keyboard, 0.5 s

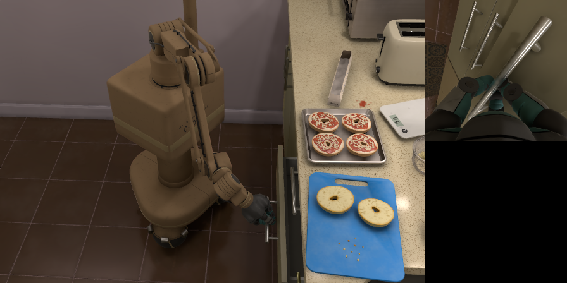R 160 1450 1172, 67 74 -5, 74 -67 -5, 1, tips 0 -15 118, 8 4 119, -8 4 119. Camera 2094, -2 68 74, 100 3 0

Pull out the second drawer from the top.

> a116 w8 x1 thumb 0 -9 7 index 15 8 11 middle -15 8 12
